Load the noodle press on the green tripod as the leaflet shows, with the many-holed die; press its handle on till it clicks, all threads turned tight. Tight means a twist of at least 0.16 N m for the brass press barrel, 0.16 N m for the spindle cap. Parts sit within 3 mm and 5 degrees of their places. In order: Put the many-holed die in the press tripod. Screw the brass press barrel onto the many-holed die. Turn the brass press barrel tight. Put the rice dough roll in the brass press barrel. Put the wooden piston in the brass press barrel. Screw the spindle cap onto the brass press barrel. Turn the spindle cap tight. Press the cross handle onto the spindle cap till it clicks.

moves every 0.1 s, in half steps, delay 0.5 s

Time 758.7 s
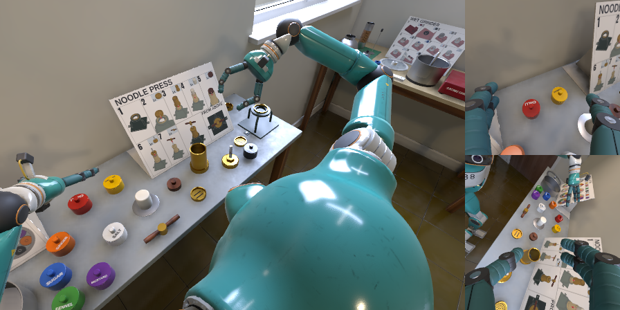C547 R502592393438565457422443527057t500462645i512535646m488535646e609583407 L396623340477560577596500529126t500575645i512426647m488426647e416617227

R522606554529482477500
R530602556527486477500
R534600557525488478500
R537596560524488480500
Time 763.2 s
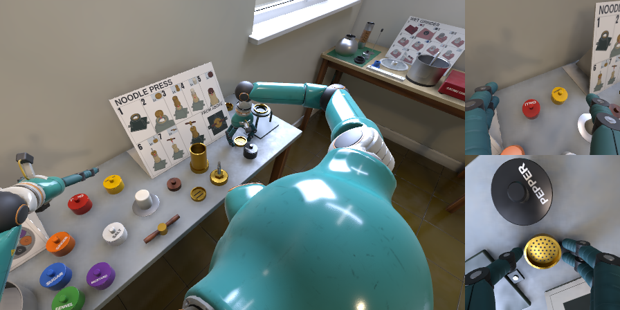C547 R516667429500600500405500469055t500463646i512536646m488536646e588603413 L396623340477560577596500529126t500575645i512426647m488426647e416617227

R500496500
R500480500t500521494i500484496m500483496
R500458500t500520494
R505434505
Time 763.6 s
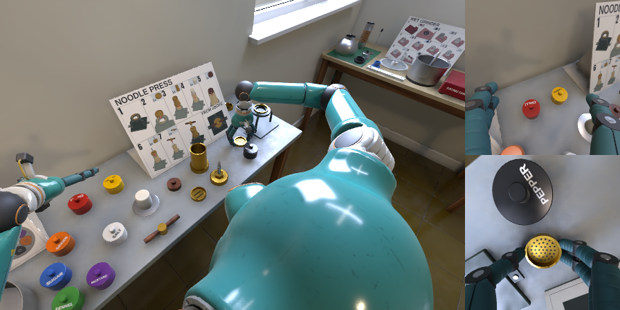C547 R516667429500600500405500468049t500467646i512532646m488533647e588603413 L396623340477560577596500529126t500575645i512426647m488426647e416617227

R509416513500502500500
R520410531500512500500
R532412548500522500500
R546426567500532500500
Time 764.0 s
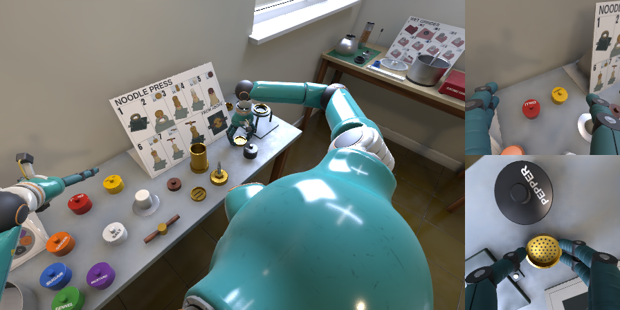C547 R516665429500600500405500467046t500469645i512531646m488532647e588602413 L396623340477560577596500529126t500575645i512426647m488426647e416617227

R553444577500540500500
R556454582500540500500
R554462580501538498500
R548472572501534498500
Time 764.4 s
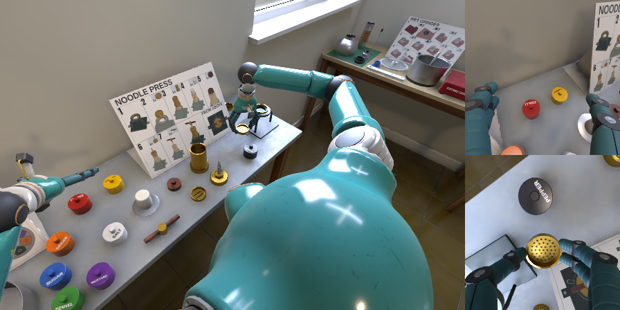C547 R518648432500600500404500471046t500469645i512531646m488532647e590595413 L396623340477560577596500529126t500575645i512426647m488426647e416617227

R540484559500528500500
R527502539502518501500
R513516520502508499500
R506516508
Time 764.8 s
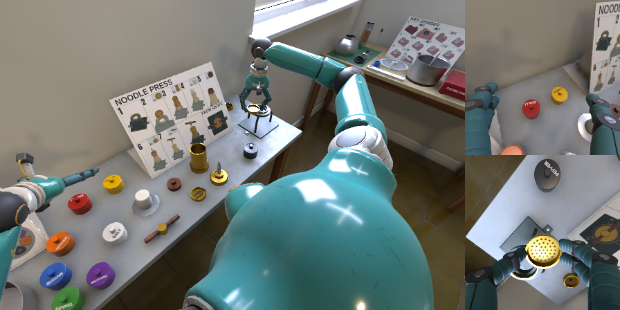C547 R529635448499600500400499497046t500469645i512531646m488532647e594588413 L396623340477560577596500529126t500575645i512426647m488426647e416617227

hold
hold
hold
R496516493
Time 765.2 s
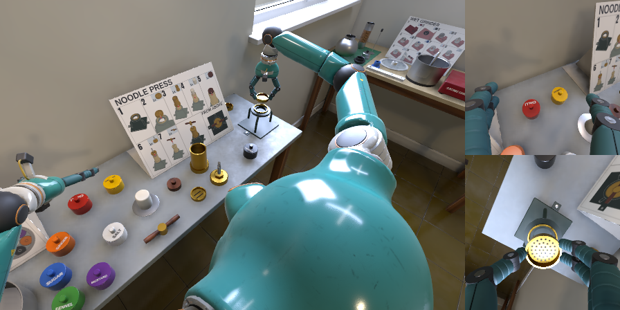C547 R538632460499600499402499518046t500469645i512531646m488532646e594586413 L396623340477560577596500529126t500575645i512426647m488426647e416617227

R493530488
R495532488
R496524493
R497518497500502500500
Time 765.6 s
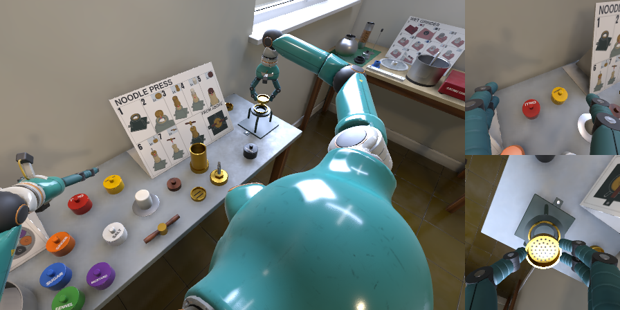C547 R538634461500600500402500519046t500469645i512531646m488532647e594587413 L396623340477560577596500529126t500575645i512426647m488426647e416617227

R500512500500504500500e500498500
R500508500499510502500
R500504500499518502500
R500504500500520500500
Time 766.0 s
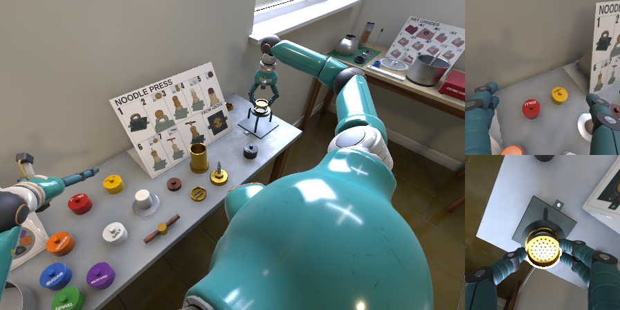C547 R537639459500600500402500519046t500469645i512531646m488532647e595589413 L396623340477560577596500529126t500575645i512426647m488426647e416617227

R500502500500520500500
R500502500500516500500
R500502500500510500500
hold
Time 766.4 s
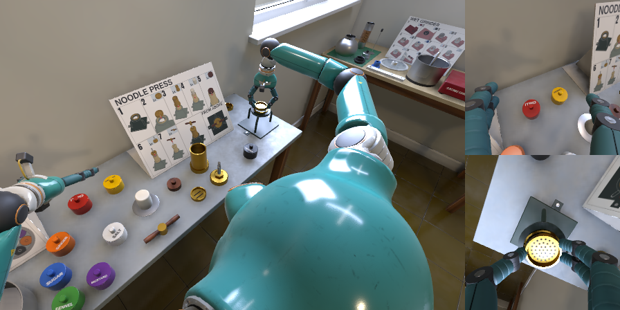C547 R537642459500600500403500524046t500469645i512531646m488532647e595589412 L396623340476560577596500529126t500575645i512426647m488426647e416617227

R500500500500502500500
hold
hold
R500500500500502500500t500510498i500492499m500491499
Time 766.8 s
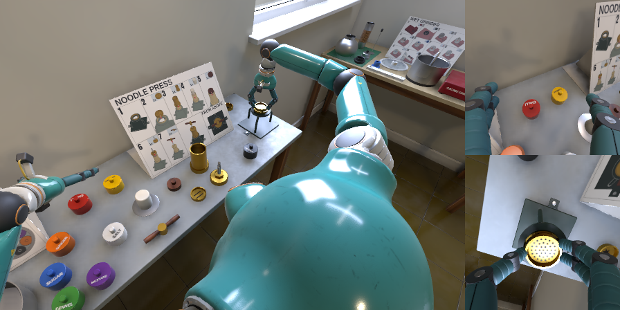C547 R537642459500600500407500537046t500469645i512531646m488532647e595590412 L396623340477560577596500529126t500575645i512426647m488426647e416617227

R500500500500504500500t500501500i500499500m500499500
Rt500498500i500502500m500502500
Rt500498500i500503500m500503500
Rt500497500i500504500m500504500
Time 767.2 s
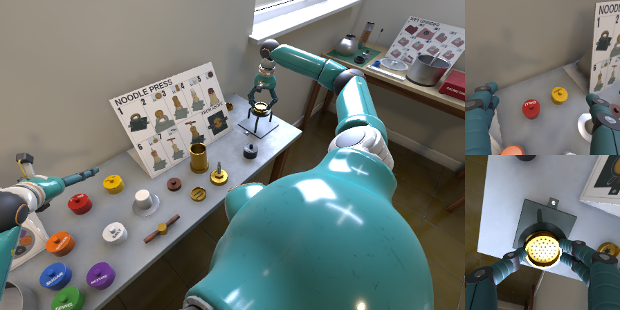C547 R537643459500600500408500538046t500469645i512531646m488532646e595590412 L396623340477560577596500529126t500575645i512426647m488426647e416617227

Rt500495500i500504500m500504500
Ri500504500m500503500
Rm500501500
R497490497500498500500t500494500i500506500m500505500
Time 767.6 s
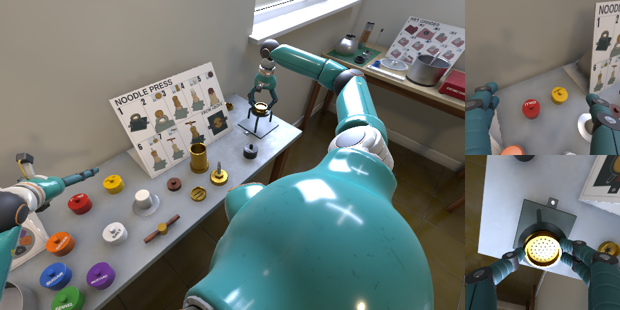C547 R537643459500600500408500540050t500466646i512533647m488534647e595590412 L396623340477560577596500529126t500575645i512426647m488426647e416617227

R491472489500494500500
R475462472500480500500
R450466449500458500500
R431478429500442500500
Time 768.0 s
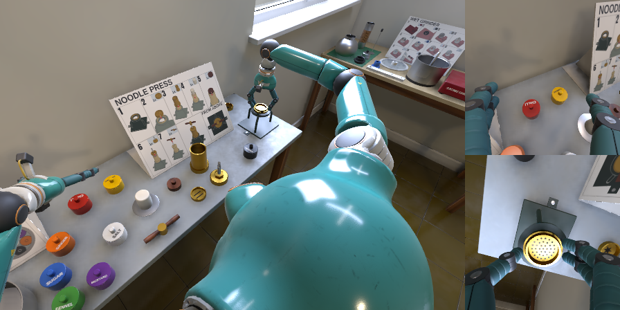C547 R537643459500600500408500540058t500462646i512537646m488538647e595590412 L396623340477560577596500529126t500575645i512426647m488426647e416617227

R417488417500432500500i500501500
R413494409499428498500
R411494409499428498500e441508510
R413494409498428499500
